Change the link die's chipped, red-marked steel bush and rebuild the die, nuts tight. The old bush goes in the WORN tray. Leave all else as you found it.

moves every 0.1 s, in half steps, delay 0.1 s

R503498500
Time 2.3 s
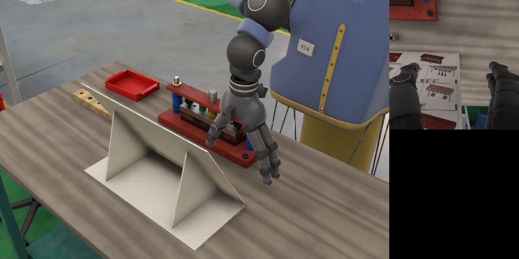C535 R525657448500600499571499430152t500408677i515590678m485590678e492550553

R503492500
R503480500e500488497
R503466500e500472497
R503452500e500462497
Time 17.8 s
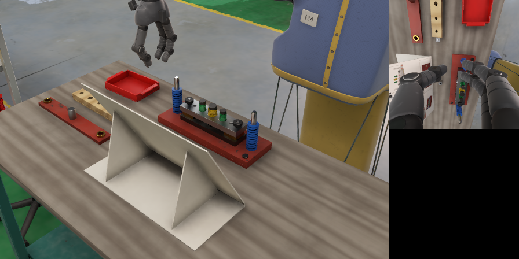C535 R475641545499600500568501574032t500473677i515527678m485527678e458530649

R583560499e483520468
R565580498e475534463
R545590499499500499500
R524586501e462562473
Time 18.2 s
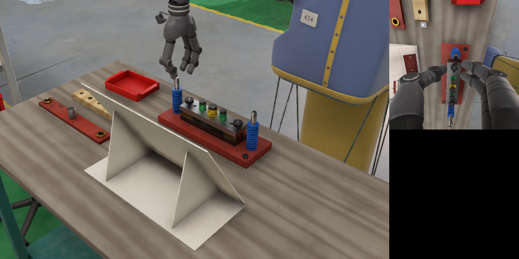C535 R489653545499600500568500574032t500473677i515527678m485527678e456533642

R513572501
R506556503
R504538501
R506518500
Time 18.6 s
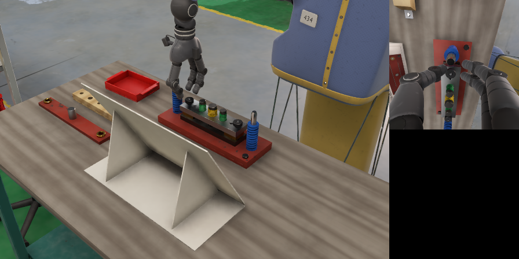C535 R492669545500600500568500574032t500473677i515527678m485527678e450543636

hold
hold
hold
R516498498
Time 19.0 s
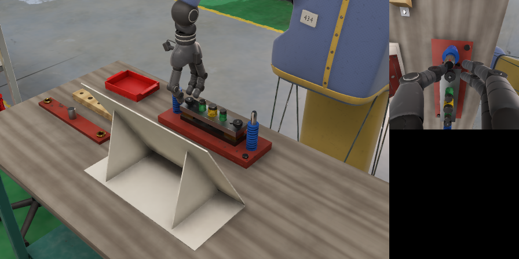C535 R492672545500600500568500574032t500473677i515527678m485527678e449544635

R531498496
R537496490
R539498485
R539498485t500510498e505496466
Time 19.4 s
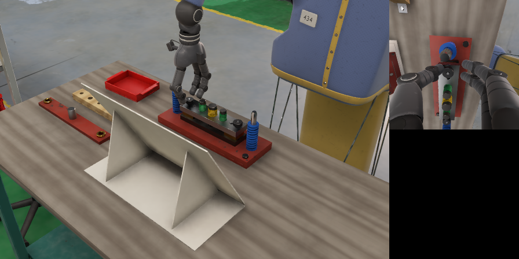C535 R496672544499600499568501573041t500464678i515527678m485527678e449543632

R529498484t500514497e505494472
R496498469501500499500t500515497e499502480
R461500460t500512497e494512489
R446500482t500504499e491516519
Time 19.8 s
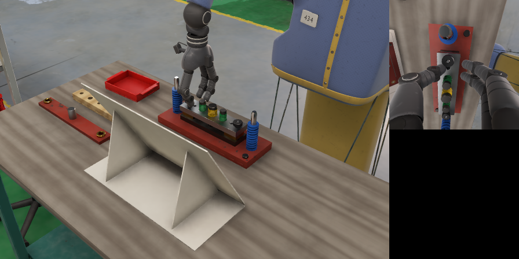C535 R498672537500600500568500573029t500475676i515527678m485527678e450542624

R452498518t500497501e489516550
R483498547t500495501i500491498e491514563
R515498560i500493498e495510555
R531498537i500498500m500494499e499504524
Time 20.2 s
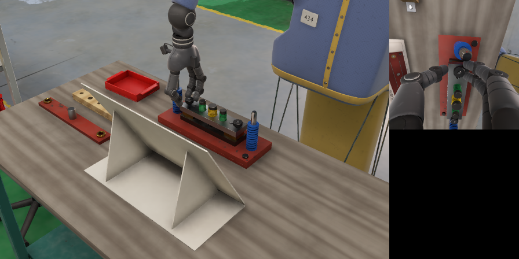C535 R491672541501600500568500573033t500474676i515528679m485531679e449544631

R533496503m500498499e501496490
R535496483i500501500e502494472
R538498480e502496469
R539498485t500510498m500501500e502498472
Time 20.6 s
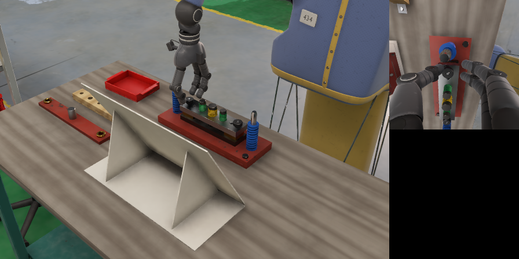C535 R497672543500600500569501573041t500463678i515526678m485526678e450542629

R531498485t500513498e501500473
R496498469t500515497e498504479
R461498457t500513497e494510489
R446498482t500504499e491516519
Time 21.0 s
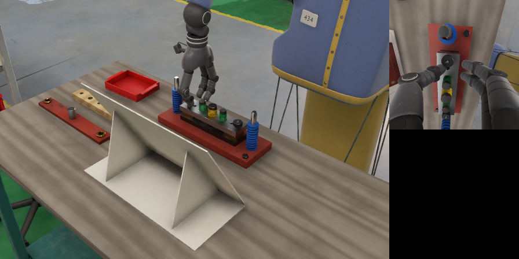C535 R498672537500600500568500573029t500475676i515527678m485526678e450542624

R452498518t500497501e489516550
R483498547t500495502i500491499e492514564
R515498560t500496501i500492499e496510554
R531498537i500498500m500494499e499502524
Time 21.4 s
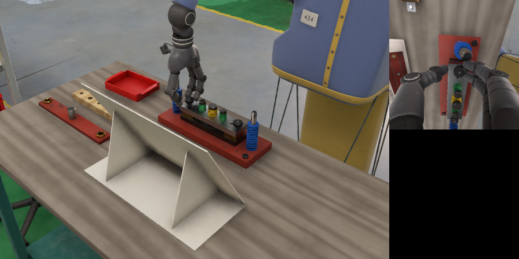C535 R491672541501600500568500573033t500474676i515528678m485531679e449544631

R534496502t500499500m500498500
R535498483
R539498482i500501500
R539498485t500510498
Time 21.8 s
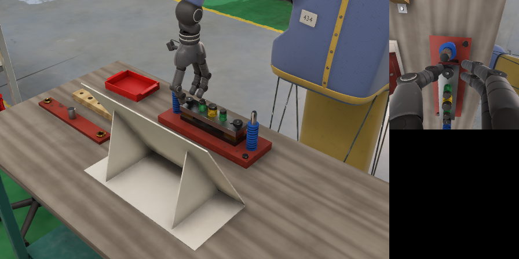C535 R497672543499600500569501573041t500463678i515526678m485526678e450542629

R529498484t500514497
R495498470t500515496e499502480
R461498460t500512497e497506489
R447498480t500503499
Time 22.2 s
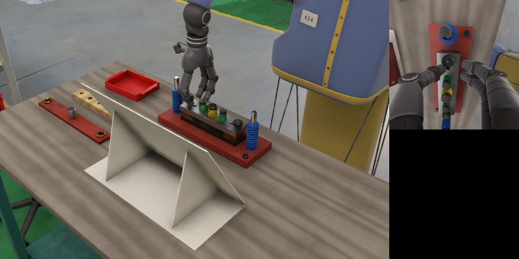C535 R500672539500600500568500573031t500473676i515526678m485526678e450541624

R454498517t500497501
R483498547t500495501i500491498
R512498560t500496501i500492498e496508557
R531498537i500498500m500495499e501500525
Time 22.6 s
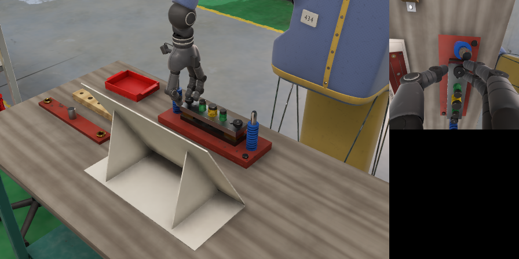C535 R491672541500600500568500573033t500474676i515528678m485531679e449544631

R534496502e502496489
R535498483t500501500e502494472
R539498482t500506499i500501500m500501500
R539498485t500510498m500501500
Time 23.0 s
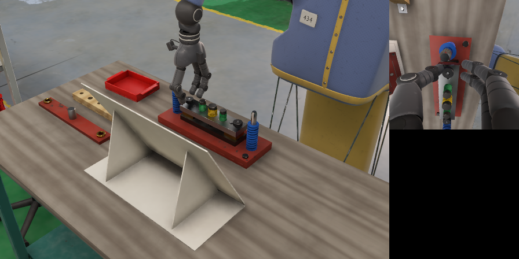C535 R497672543499600500569501573041t500463678i515526678m485526678e450542629

R529498484t500514498
R495498470t500515497
R461498460t500513497e494510489
R446498482t500504499m500499500e492512517
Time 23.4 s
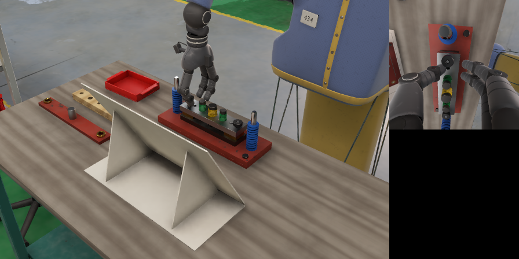C535 R500671539500600500568500573032t500473677i515527678m485527678e450542624

R454498517t500497501i500499500e492514547
R483498547t500495501i500491499e492514561
R512498560t500495501i500493499e495510558
R518498542i500498500m500495499
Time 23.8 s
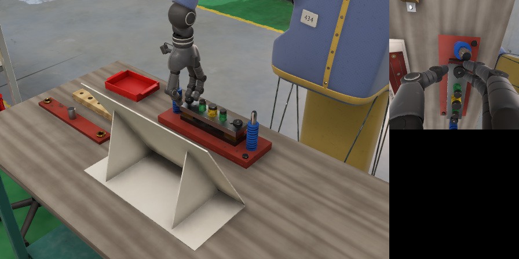C535 R491671541500600500568499573032t500475676i515528678m485531679e449543632

hold
Ri500501500m500499500
hold
R506498500m500501500
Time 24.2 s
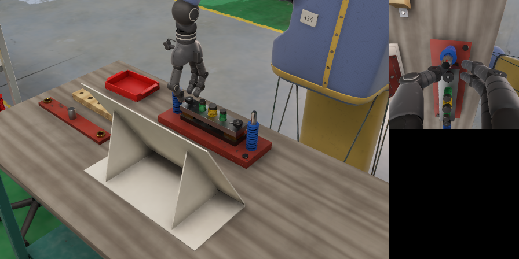C535 R493672546500600500568500573032t500472677i515526678m485526678e449544635

R515496495
R527496489
R534496485
R538498483t500506499
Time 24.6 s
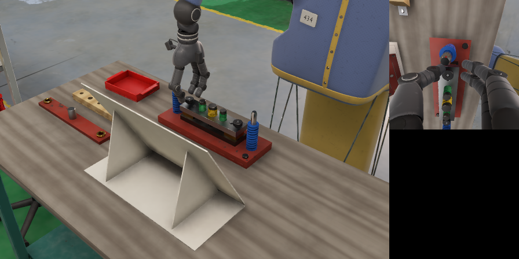C535 R495671545500600500569500573039t500465678i515527678m485527678e450542631

R538498483t500511498
R531498482t500515497e503494473
R496498469t500516497e501500479
R461498460t500512497e495510490
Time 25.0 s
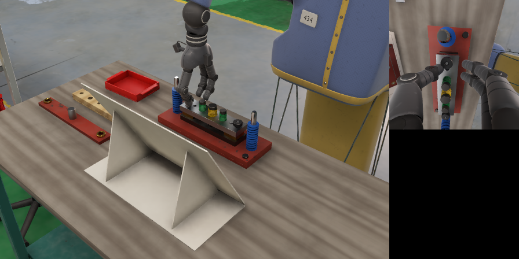C535 R501671540500600500568500573037t500467678i515527678m485527678e451541625

R446498482t500503499e491516519
R452498518t500496501e489516550
R483498547i500491498e491514563
R513498562t500496501i500492498m500495499e496510557
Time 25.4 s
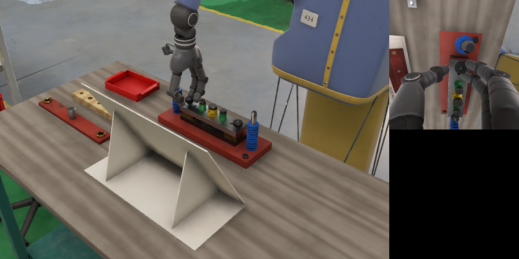C535 R492671538501600500568499573033t500477676i515532679m485531679e450543628

R531498537t500498500i500498500m500494499e499502524
R533496503m500498500e501496490
R535498483e502494472
R539498482
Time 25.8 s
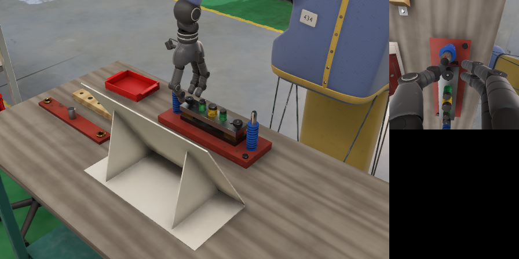C535 R494671545500600500569501573037t500467677i515526678m485526678e449543633

R539498485t500510498
R529498484t500514498
R495498470t500515497
R459498459t500512497e495510490
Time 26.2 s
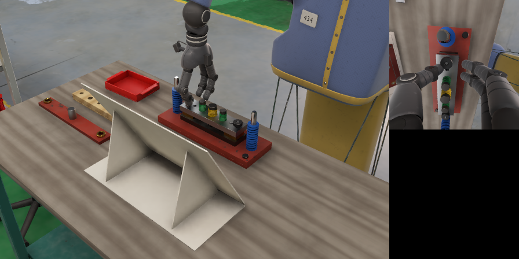C535 R501671540500600500568500573034t500470677i515526678m485526678e451541625

R447498480t500504499e492512517
R454498517t500497501e490514546
R483500547t500495501i500491498e492514561
R512500560i500492498e496510557
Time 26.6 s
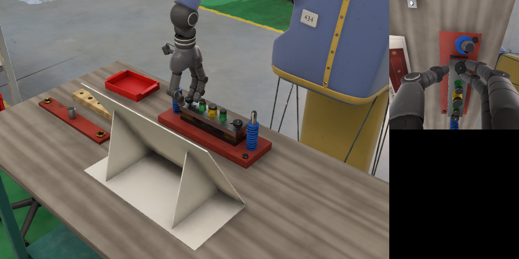C535 R492671538501600500568499573032t500477676i515532679m485531679e450542628

R531498537i500498499m500494498
R535494503m500498499
R535496483t500501500i500501500
R538498480t500506499m500501500
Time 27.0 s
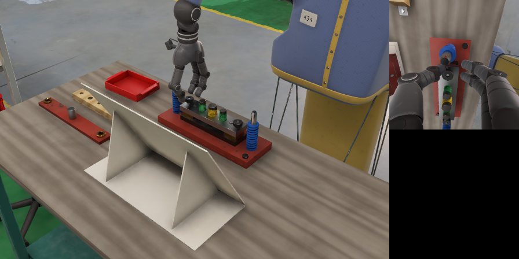C535 R495671545500600500569501573036t500467677i515525678m485526678e450542633

R538500483t500510498
R531498485t500513498
R495498470t500515497e499502480
R462498459500502500500t500512497e497506486
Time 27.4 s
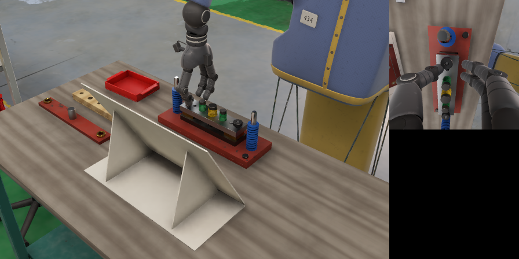C535 R501671541500600500568500573037t500467678i515526678m485527678e451541626

R454500476500516500500t500504499e492512509
R466500504500530500500t500497500i500499500e488514533
R488500522499538501500t500495501i500492499e491514536
R509502525499538501500i500489498e494510524
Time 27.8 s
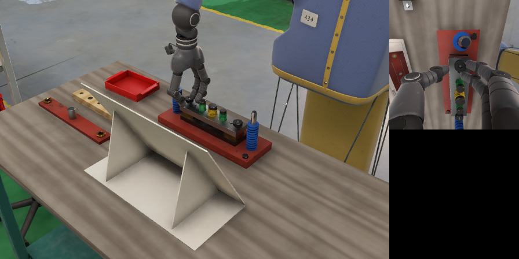C535 R492671537500600500578499562032t500475675i515534679m485527678e450543628

R515500517500522500500i500491499e496506513
R509498505500506500500i500498500e497506506
Ri500501500
hold
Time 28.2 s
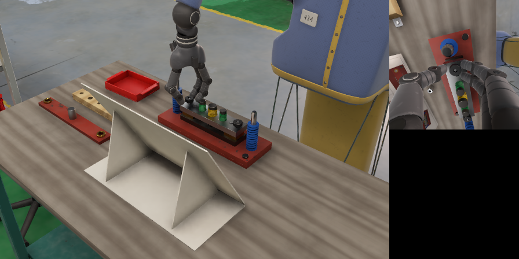C535 R494672540500600500586500551030t500473676i515524678m485527678e449543629

Ri500502500
hold
R502498504501492501500
R499498513501476501500
R496496521500466500500
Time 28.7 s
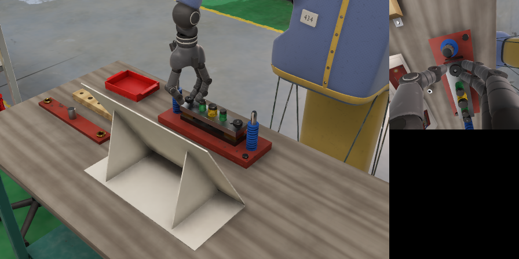C535 R493672541500600501584500555031t500473676i515526678m485527678e449543630

R497496527500462500500
R508496521500470500500
R523496505500486500500e503496500
R532496492e505490483
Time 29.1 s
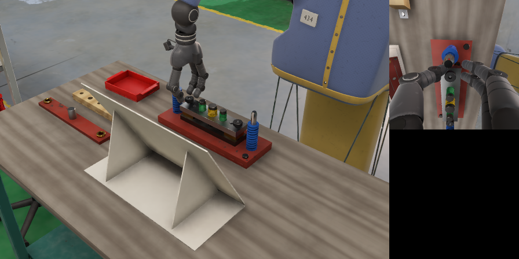C535 R493672545500600500569500572032t500472676i515526678m485527678e449544634

R538496483
R541498483500498500500t500508499
R538498486t500512498
R514498480t500515497
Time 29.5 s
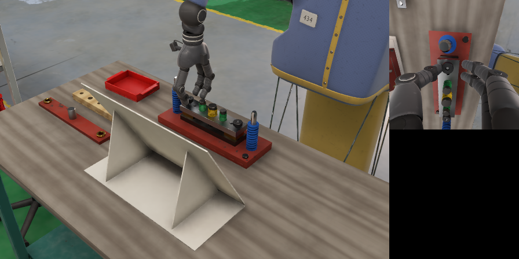C535 R499671542499600500568501573042t500462678i515526678m485527678e450541628

R476498461t500515497
R449498466e493510502
R446498499t500499500e493510534
R467498535t500495501e492514558
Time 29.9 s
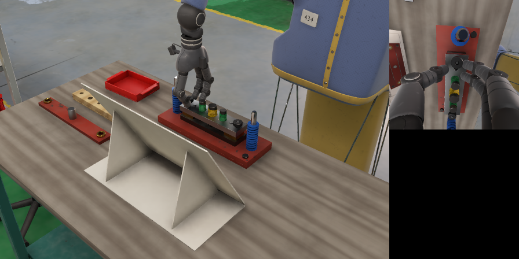C535 R494671536500600501568500573031t500478675i515535679m485527678e450542627

R500498558i500490498e493514562
R523498552t500497501i500496500m500494500e497506541
R533498517i500499500m500497500e500498503
R534498491
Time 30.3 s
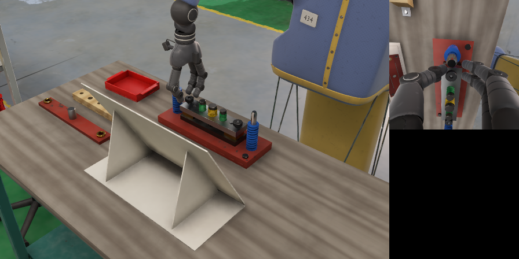C535 R493671545500600500568500573032t500473676i515526678m485528678e449543635

R536498482
R539500485t500508498
R536498488t500512497
R512498478t500514497
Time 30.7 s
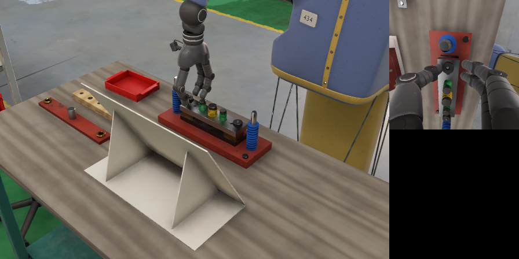C535 R499671542499600500568501573041t500463678i515526678m485526678e450541628

R473500461t500514497e498506482
R454500465500510500500
R459498491500526500500t500499500
R478498515500536500500t500495501
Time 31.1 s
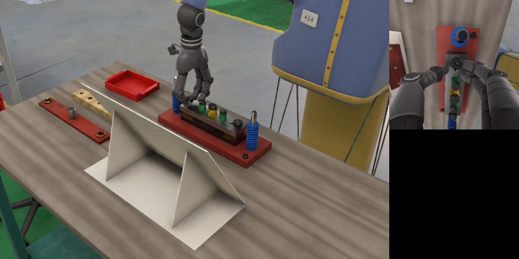C535 R494671536500600500572500570030t500478675i515534679m485526678e450542626

R502502524499538501500i500491499
R515502519499530501500i500491499
R512500511i500495499
R506496503500504500500i500499500
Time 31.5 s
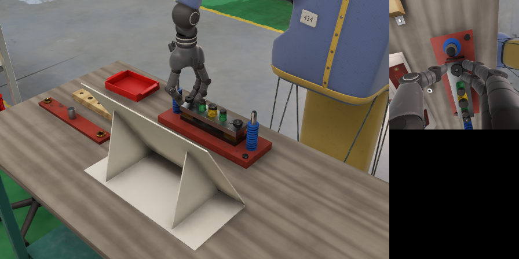C535 R494672540500600500586500551031t500473676i515525678m485526678e449544629

Ri500502500e503496503
hold
hold
R499498510501484501500
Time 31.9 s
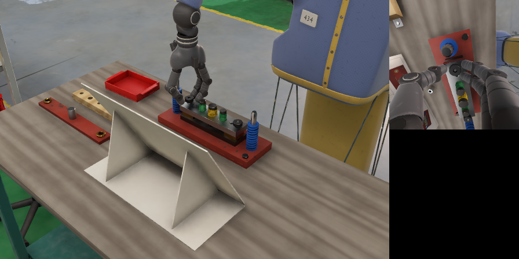C535 R494672540500600500586500550031t500473676i515526678m485526678e450543629

R495498517500466500500
R496498524500460500500
R501498525500464500500
R516496512500478500500
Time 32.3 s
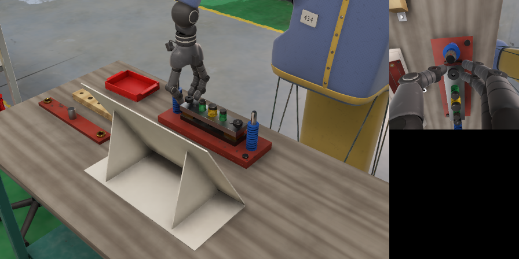C535 R493672544500600500572500569031t500473676i515527678m485526678e449544634

R530494498
R535494489e506488476
R538498486
R538498486t500511498
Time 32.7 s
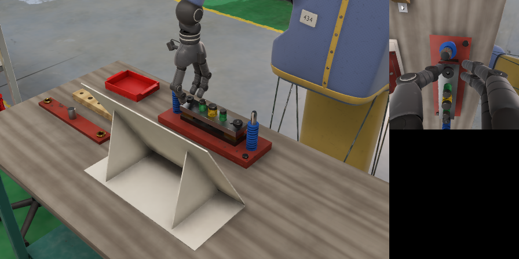C535 R497671543499600500568501573041t500463678i515527678m485526678e450541629

R528500485t500513498
R492500471t500515498
R461498457500504500500t500511498e497508486
R454498476500518500500t500503499
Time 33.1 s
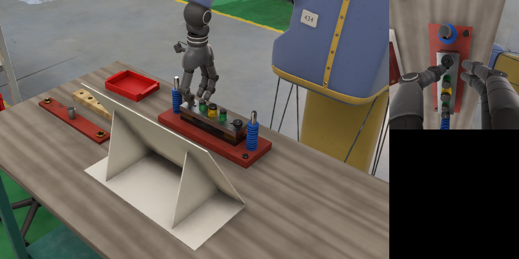C535 R498671538500600500568500573029t500475676i515527678m485526678e451541624

R466498507500532500500t500497500
R489500523499538501500t500495501i500492499
R511502524499536501500t500496501i500490498
R515502514500522503500i500493499
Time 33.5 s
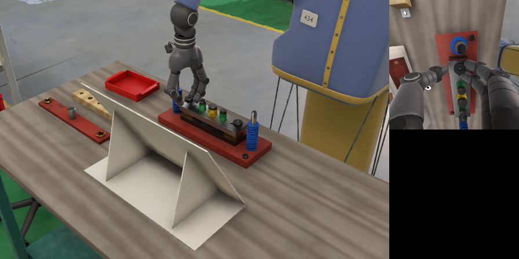C535 R492671538500600500581500559032t500475676i515530679m485527678e449543628

R509498505501508501500i500499500
Rt500499500
R503498500
R501498501500498500500
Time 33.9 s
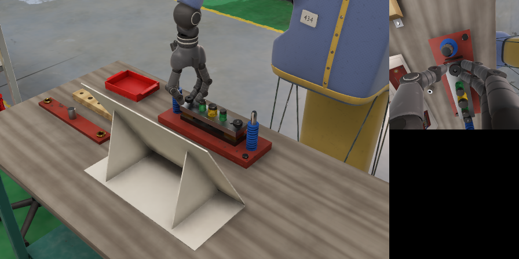C535 R494672540500600501586500551031t500473677i515525678m485526678e449543628

R499498507500484500500i500501500e498500517
R496496516499470499500
R496496524499462499500
R499498527500464500500
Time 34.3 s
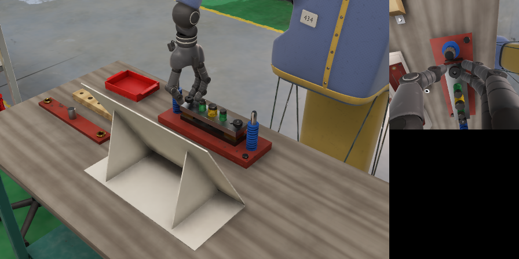C535 R493672542500600500578500563032t500472677i515526678m485526678e449544633

R515496514500478500500
R530494498e504490490
R536496488501498501500
R539498485t500506499
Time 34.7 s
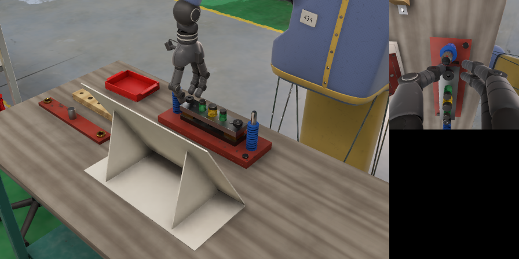C535 R495671544500600500568500573039t500465678i515526678m485526678e450542631

R535498486500500500500t500510498
R526498486t500514497
R493498472t500513497
R459500459501504499500t500511498e497508486
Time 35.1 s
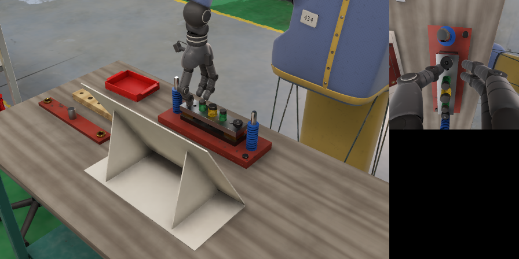C535 R501671540499600500568501574033t500471677i515526678m485526678e450541625

R451500476500518500500t500503499
R466498504500530500500t500497501
R491500522499538501500t500495501i500492499
R511502524499536501500i500490498
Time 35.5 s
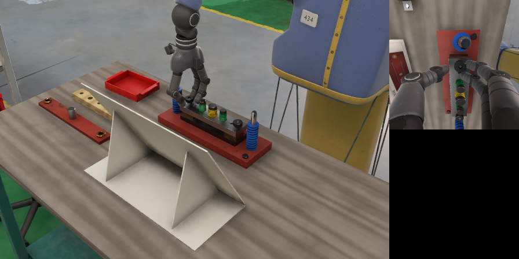C535 R493671537500600500576499565031t500476675i515534679m485526678e450542627

R515500517500522503500i500492499
Ri500498500
R504498498500502500500i500501500
R503498500
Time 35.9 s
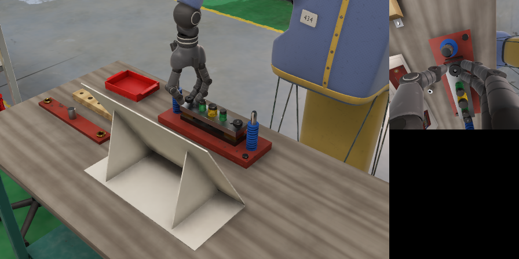C535 R494672540499600500586501551030t500473676i515524678m485526678e449544629

Rt500503500i500496500m500496500
R503498500t500504500m500495500
Rt500504500m500495500
Rt500504500i500495500m500495500
